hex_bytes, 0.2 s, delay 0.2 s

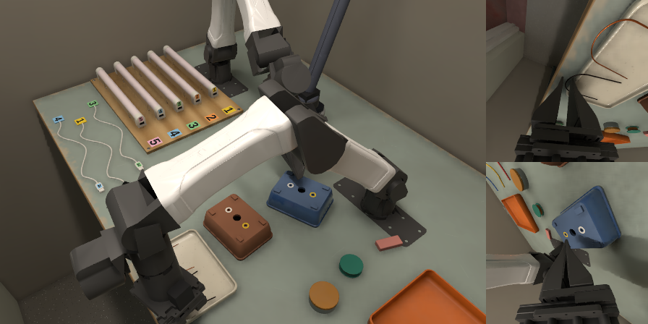R 105 583 559, 44 71 -55, -36 70 61, 0. L -138 637 306, 14 98 -17, 66 3 75, 13. Camera 647, -1 70 71, 100 1 0

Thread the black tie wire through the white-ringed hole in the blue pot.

800800800800800800FFF8047FE80F7FB7FD80AF04
